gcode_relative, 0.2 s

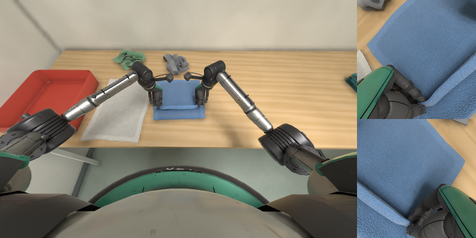R 482 -108 832, -46 0 -89, 88 13 -46, 2, tips 15 35 126, 21 52 126, 4 52 125, -13 48 122, -28 50 110. L 472 107 834, -45 -1 -89, -88 14 45, 1, tips 15 -37 126, 21 -54 127, 4 -52 125, -12 -48 122, -28 -50 110. Base. Head 0 57. Camera 93 0 1356, 49 0 -87, 0 -100 0

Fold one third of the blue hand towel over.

T1 G91 G1 X1.4 Y-0.1 Z1.4 A0.0 B-3.5 C0.0 S33.8
T1 M100 (thumb) -1.0 -27.7 1.9
T1 M100 (index) 0.1 22.9 1.2
T1 M100 (middle) 0.8 20.9 1.1
T1 M100 (ring) 0.8 21.4 -0.8
T1 M100 (little) 0.6 21.1 -0.8
T2 G91 G1 X1.4 Y0.1 Z1.3 A0.0 B-3.0 C0.0 S33.4
T2 M100 (thumb) -0.9 29.0 2.0
T2 M100 (index) 0.1 -19.6 0.1
T2 M100 (middle) 0.0 -21.6 1.0
T2 M100 (ring) -0.2 -20.5 0.2
T2 M100 (little) 1.0 -22.8 -0.8
